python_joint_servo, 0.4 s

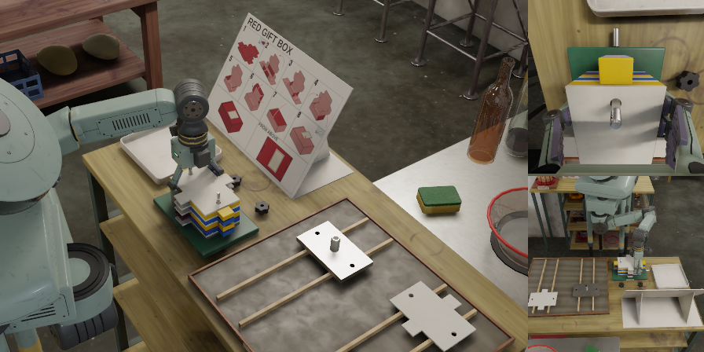R joints -107 107 73 109 68 100 -115, 513 328 57, 0 0 -100, 95 32 0, 90. Torso joints 557. Base. Camera 275 -860 1126, 24 72 -65, 95 -30 3
arm.servo_j([-1.862, 1.862, 1.274, 1.904, 1.195, 1.746, -2.010])
arm.gripper.move(0.090)
torso.move(0.557)
base.move(0.000, 0.000, 0.000)

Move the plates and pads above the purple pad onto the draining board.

arm.servo_j([-1.862, 1.862, 1.273, 1.903, 1.194, 1.747, -2.009])
arm.gripper.move(0.070)
